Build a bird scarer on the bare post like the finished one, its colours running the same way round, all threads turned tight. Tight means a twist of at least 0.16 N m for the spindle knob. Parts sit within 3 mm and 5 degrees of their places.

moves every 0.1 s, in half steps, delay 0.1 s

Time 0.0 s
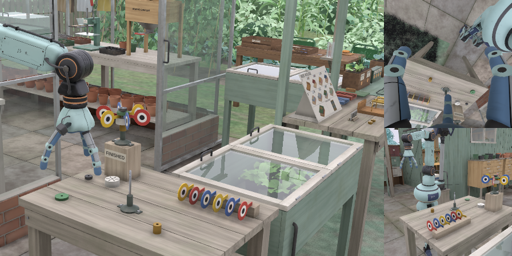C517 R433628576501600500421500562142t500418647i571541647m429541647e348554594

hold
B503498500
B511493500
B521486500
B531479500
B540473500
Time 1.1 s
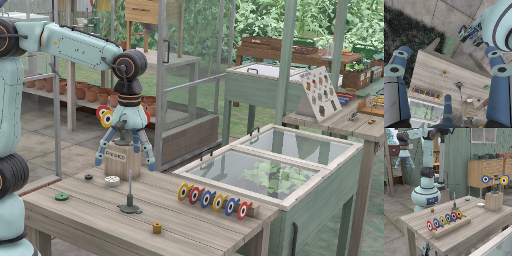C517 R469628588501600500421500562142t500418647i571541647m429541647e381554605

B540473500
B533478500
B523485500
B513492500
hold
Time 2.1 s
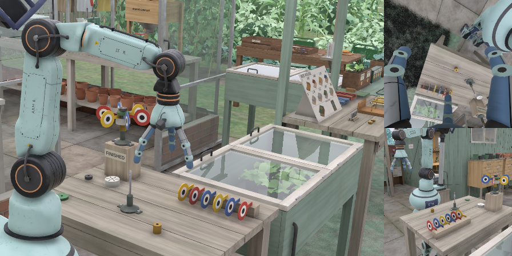C517 R490628595501600500421500562142t500418647i571541647m429541647e406554613

hold
R498510508t500504500i496498500m504498500
R498522516t500512500i490494500m510494500
R497534528i490494500m510494500
R495542536t500509499i491495499m509495499
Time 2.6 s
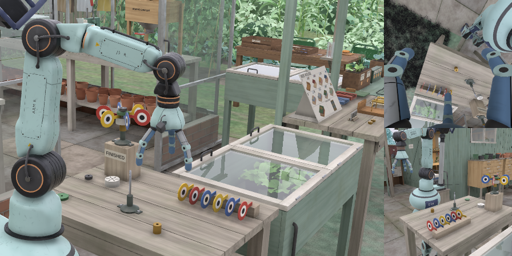C517 R490631597500600500421500562131t500426647i563537647m437537647e406554613

R493548544t500506500i491495500m509495500
R493552550t500506500i490495500m510495500
R493552554t500506500i490494500m510494500
R491552556t500507500i490494500m510494500
R491550556t500507500i490494500m510494500
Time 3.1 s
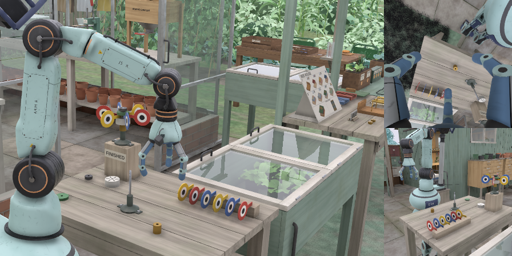C517 R488644610500600500421500562101t500438647i549528647m451528647e405554613

R491550556t500508500i490494500m510494500
R491550556t500508500i490494500m510494500
R493548556t500509500i490494500m510494500
R493548556t500509500i489494500m511494500
R491550556t500511500i490494500m510494500
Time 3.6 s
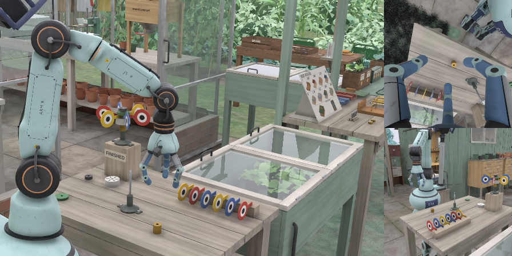C517 R486658626500600500422500562070t500450647i534520647m466520647e409555613

R491554554t500512500i495497500m505497500
R493554552t500512500i496498500m504498500
R493556550t500509500i499499500m501499500
R493560548t500503499i493496498m507496498
R495562542500502498500t500504500i499500500m501500500
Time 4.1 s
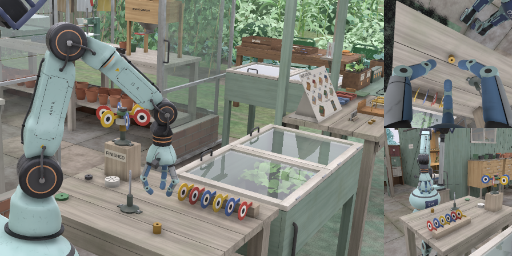C517 R484673640500600500421500562046t500467647i526515647m474515647e418556616

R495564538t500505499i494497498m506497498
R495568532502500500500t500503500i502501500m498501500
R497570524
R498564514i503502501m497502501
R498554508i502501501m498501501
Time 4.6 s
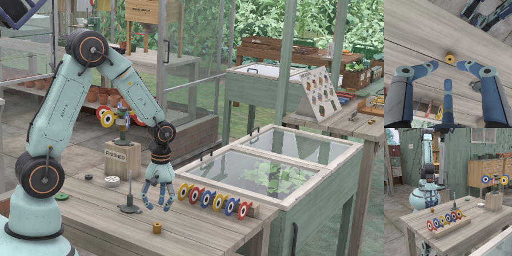C517 R483689648500600500422500563040t500471646i524514646m476514646e431561624

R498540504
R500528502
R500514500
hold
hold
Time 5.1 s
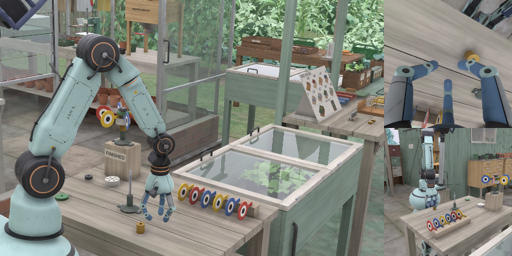C517 R482699649501600500422500563043t500470646i526515647m474515647e437565628

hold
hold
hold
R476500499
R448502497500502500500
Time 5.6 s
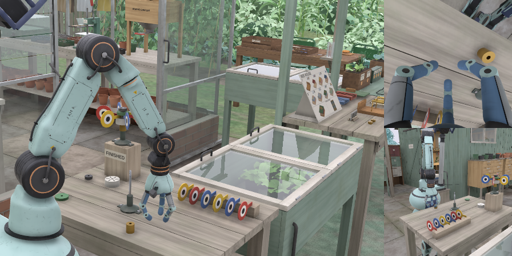C517 R482699649501600500422500563043t500470646i526515647m474515647e437565628

R426500496
R418500494500502500500
R428500496500502500500
R442500497
R468500499
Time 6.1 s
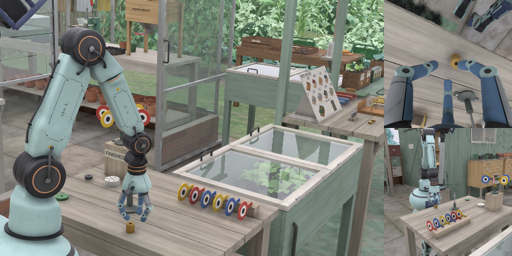C517 R463699648501600500423501564043t500470646i526515647m474515647e428561626

hold
hold
hold
R498514500
R496528500
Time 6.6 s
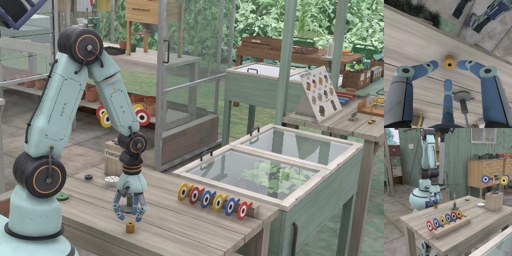C517 R461699648501600500423501564043t500470646i526515647m474515647e426560625

R496532500
R498530500
R498524500500502500500
R498518500t500504500i496497500m504497500
R500512500
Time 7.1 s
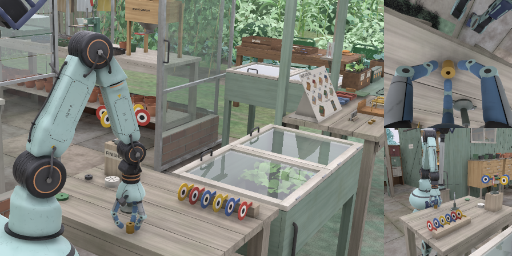C517 R460707648501600500424500564043t500470646i525515647m475515647e432563630

Rt500504500i495497500m505497500
R502502500t500504500i495498500m505498500
Rt500504500i495498500m505498500
Rt500504500i495497500m505497500
Rt500504500i495497500m505497500
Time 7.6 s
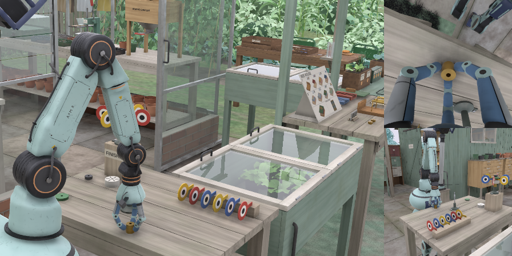C517 R460708648501600500424500565027t500477646i519511647m482511647e434564631

Rt500504501i500500499m501499500
Rt500499500i498499499m502499499
Rt500505498i491495496m509495496
Rt500510494i483490491m516491491
R500494500t500513494i482490491m518490490
R500484500
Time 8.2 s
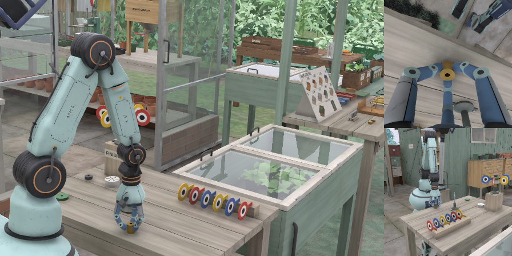C517 R460708648501600500424500565021t500480646i516508646m484509647e434564631

R500474500m518491490
R498470500i482491491
R500472500t500513494i481491490m519490489
R500478500t500514493i481491489
R500488500m520490488
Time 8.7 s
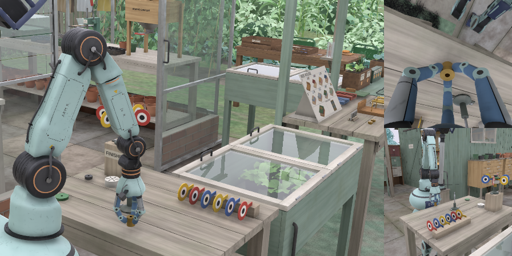C517 R460701648501600500424500565021t500481646i516508646m484509647e428561627

hold
hold
R498476510
R497448524
R493426544
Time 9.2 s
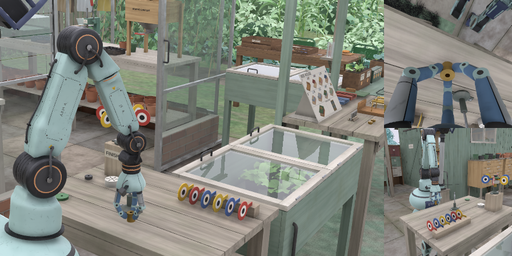C517 R460697649501600500424500565021t500481645i516508646m484509646e425560625

R492414564
R492410574
R492408580
R490412584502500502500
R490418586
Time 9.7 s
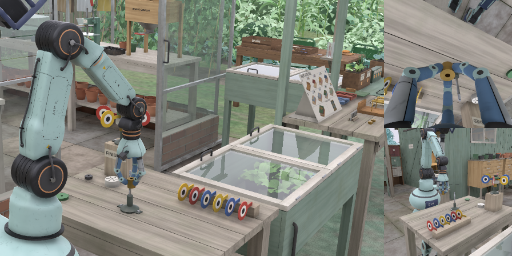C517 R457674668501600500424501564021t500481645i516508646m484509646e413556618

R490424588
R490434588
R492470564
R495506538
R498514516
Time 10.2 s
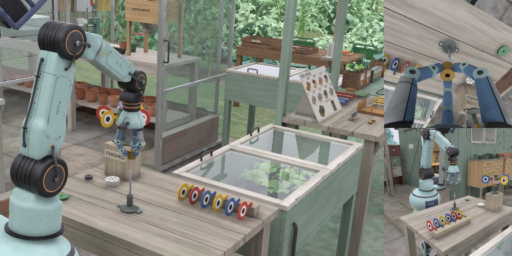C517 R455659687500600500424500564021t500481645i516508646m484509646e414556621

hold
R500500498502500500500
hold
R500502500
R498516500
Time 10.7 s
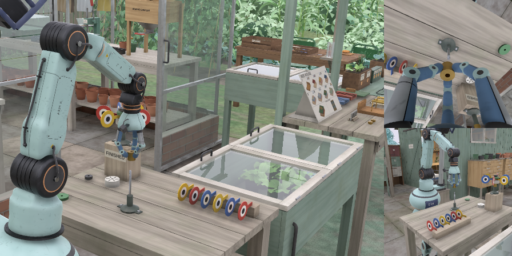C517 R455661689500600501424499565021t500481645i516508646m484509646e415557623

R498534500502500502500
R498540498
R498538498
R498528500
R498520500
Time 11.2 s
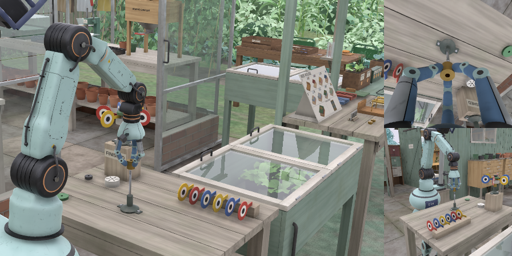C517 R454670689499600502424498565021t500481645i516508646m484509646e417558626

R500514500
R500510500
R500504500
hold
hold
R500522500
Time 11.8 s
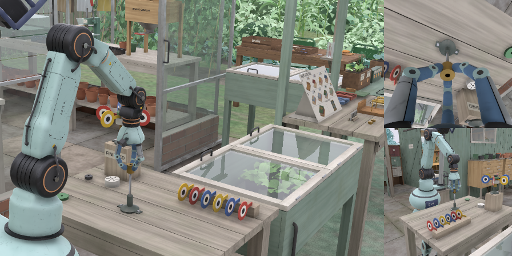C517 R454673689499600502424498565021t500481645i516508646m484509646e418559628

R500544500t500513494i481492489
R500558500500500502500
R500560500
R500560498
R500552500
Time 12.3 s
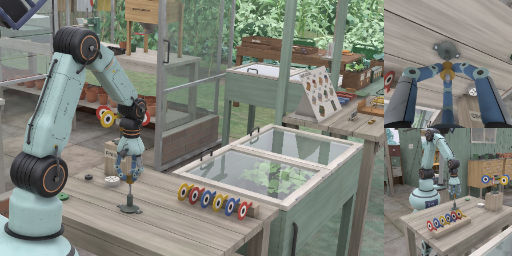C517 R454684689498600502424497565021t500481646i515509646m484509646e422562634

R500540500
R500528500
R500518500
R500510500t500510496i485493493m515492492
Rt500503499i495498498m505497498
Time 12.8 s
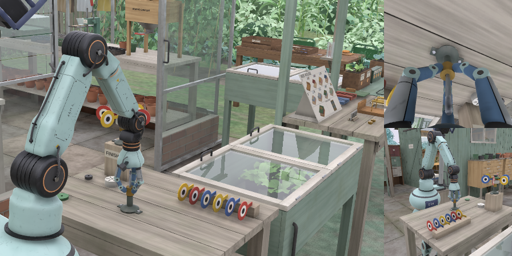C517 R454694689498600502424497565021t500481645i516509646m484509646e426565640

Rt500499500i501501500m499500500
Rt500497500i503502500m498502500
R500502500t500495500i504502500m496502500
Rt500492500i508504499m493505499
Rt500495501i506504500m494504500
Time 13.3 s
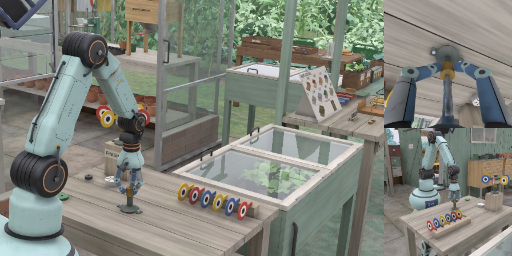C517 R454695689498600502424497565027t500477646i518511647m481510647e426565640

hold
Rm499501500
hold
hold
R500474500
R500444500500498500500t500494500i505503500m495503500
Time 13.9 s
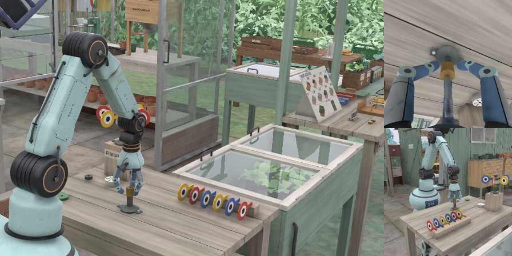C517 R454694689498600502424497565040t500472647i524514646m476514646e426565640

R496412504500494498500t500483500i514508500m486508500
R492400514502490498500
R477412545504482496500
R462438577504474496500i504502500
R452476597504468496500
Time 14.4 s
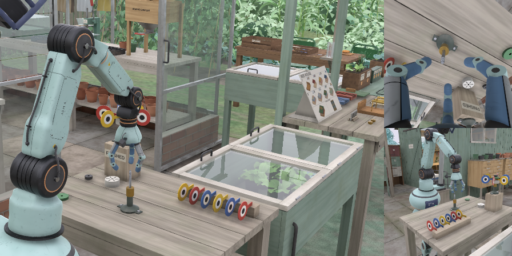C517 R450672696501600505417498556071t500456647i537522647m463521647e418559630

R449508605506466496500
R449534601506466496500
R451548599508464496500
R456560593508464496500
R460570589508466496500
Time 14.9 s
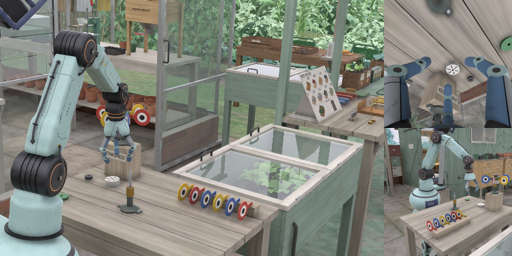C517 R438676720503600509405500530072t500456647i538522647m462522647e418566645

R464580581510470498500
R472584569508474498500
R485574544506482500500
R495560524504492500500
R500534508
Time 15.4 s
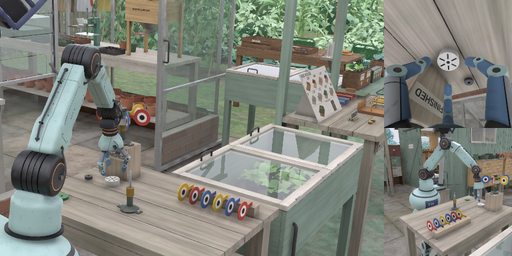C517 R430697740502599515400502505072t500456647i538522647m462522647e418579664

R500512502
hold
hold
R500516502
R500530504
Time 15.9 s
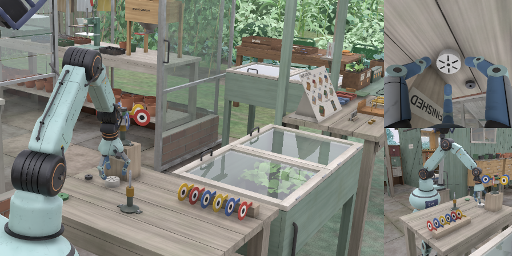C517 R430700741503599516400502505072t500456647i538522647m462522647e419581666

R500534504
R500530504
R500524502
R500518500t500505500i496497500m504498500
R500512500
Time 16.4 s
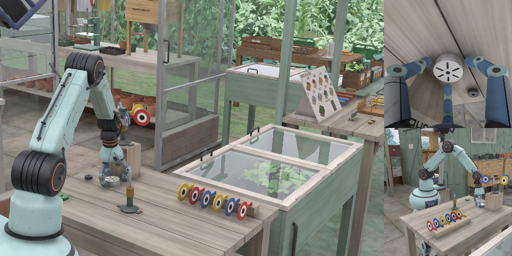C517 R430708742503599516400502505072t500456647i538522647m462522647e419585670

R500508500t500505500i496497500m504498500
Rt500506500i495498500m504498500
Rt500506500i495498500m504497500
Rt500506500i495498500m504497500
Rt500506500i495497500m504497500
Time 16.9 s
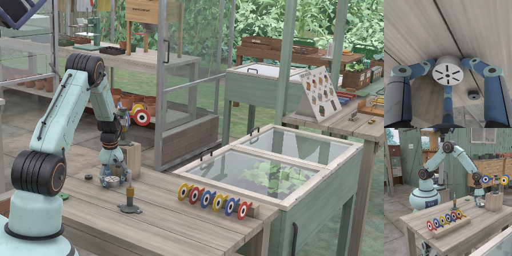C517 R430709742503599516400502505057t500465647i532519647m468519647e420586671

Rt500504499i496497499m504498499
Rt500509497i489493496m512494496
Rt500515495i481488493m519489493
Rt500516494i480488492m520488492
R500492500
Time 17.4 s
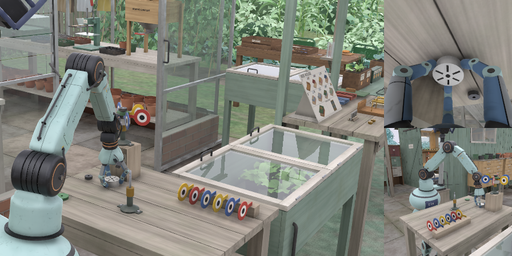C517 R430709742503599516400502505053t500467647i530518647m469518646e420586671

R500484498m519489493
R500476498
R500472496
R498474496
R498478496
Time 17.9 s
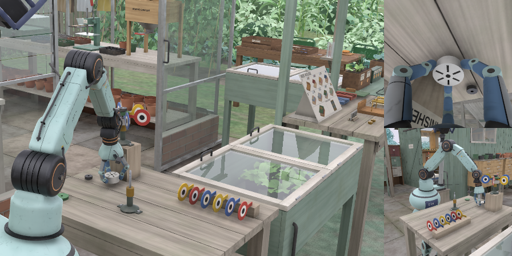C517 R430704741503599516400502505052t500467646i530518647m470518646e419584668

R500488498
hold
hold
hold
R504478488500498500500
R511454472500496500500
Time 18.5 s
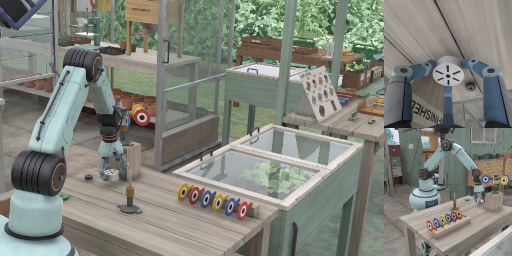C517 R430702741503599516400502505052t500467646i530518647m470518646e419582667

R523434449500494500500
R532424431498494502500
R536422421496492502500
R538424417496492500500
R540426415496492500500
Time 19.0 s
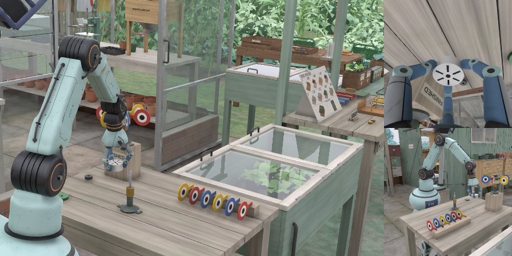C517 R436685726501599515400501499052t500467646i530518647m470518646e419569651

R542426413496492500500
R544430413496492500500
R544432411498492500500
R544438409498492500500
R542450415496494500500
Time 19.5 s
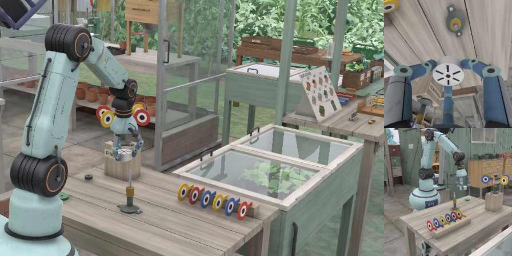C517 R447665703500599514400501492052t500467646i530518647m470518646e416558627

R532480437496496500500
R519510466
R510516486
hold
hold
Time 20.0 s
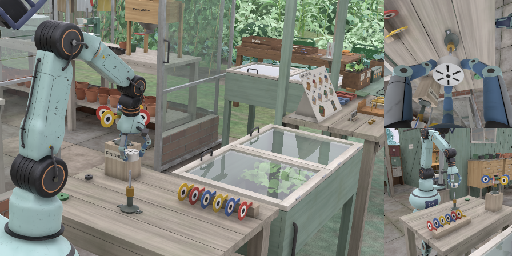C517 R454661689499599513401501488052t500467646i530518647m470518646e413556619

hold
R500520500
R500538500
R500542500
R500538500
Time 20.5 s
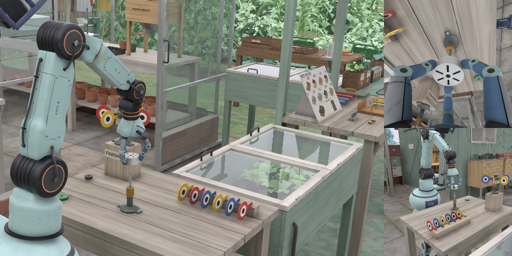C517 R454664689500599512401501488052t500467646i530518647m470518646e414556621

R500530498
R500520500
R500514500
R498510500
R500506500
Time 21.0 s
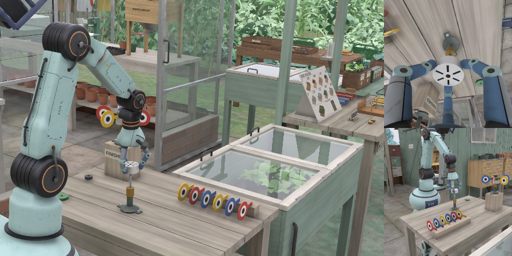C517 R454673689500599512401501488052t500467646i530518647m470518646e417558624

R500502500
hold
hold
R500518500
R500538500
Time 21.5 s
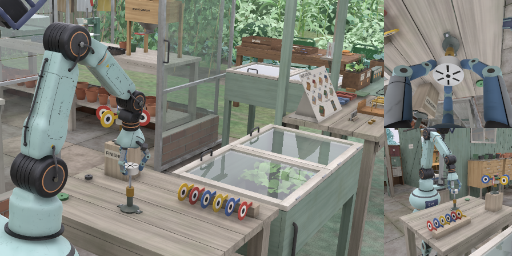C517 R454674689500599513401501488052t500467646i530518647m470518646e417558624

R500550500
R500550500
R500542500
R500528500
R500518500i480488491
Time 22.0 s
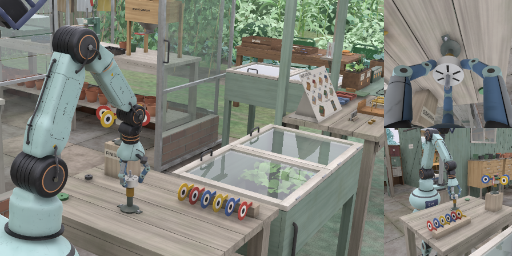C517 R454686689500599512401501489052t500467646i530518647m470518646e421560631

R500510500t500511497i484491494m514491495
R500506500t500504499i495497499m505497499
Rt500499500i501501500m499501500
Rt500497500i503501500m498502500
Rt500495500i504502500m496502500
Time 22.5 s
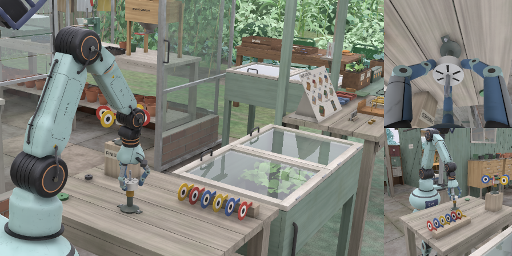C517 R454688689500599512401501488055t500466647i531519647m469518646e423561633

Rt500491500i507503500m493504500
Rt500493500i505502500m496502500
Rt500496500
hold
hold
R500472500
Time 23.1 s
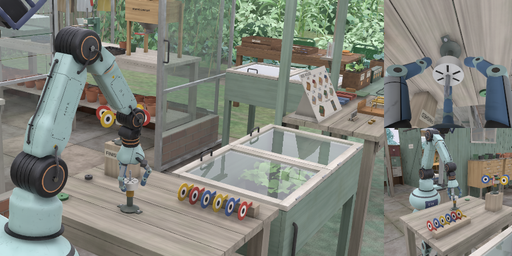C517 R454688689500599512401501488070t500457646i537521647m463522646e423561633

R502442500500504500500t500506500i495497500m505497500
R512420500500522500500t500512500i489494500m510494500
R528416501498544500500t500512500m510494500
R550436507496572502500t500512500i489494500m510494500
R566462508494596502500t500512500i489494500m510494500
